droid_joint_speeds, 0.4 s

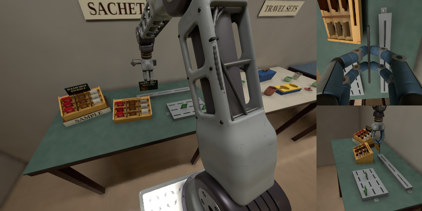R joints -6 32 85 0 62 11, 904 66 179, 0 0 -100, 100 -8 0, 0, tips 19 -8 146, 18 7 146, -18 7 146, -18 -8 146. Torso joints 370. Camera 306 168 527, 71 -20 -68, -27 -96 0

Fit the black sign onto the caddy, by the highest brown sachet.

[-0.38, 0.00, 0.04, -0.01, -0.04, 0.41, 1.00, 0.000, 0.000, 0.000, 0.000, 0.000, 0.000, 0.000, 0.000, 0.000, 0.000, 0.000, 0.000, 0.000]
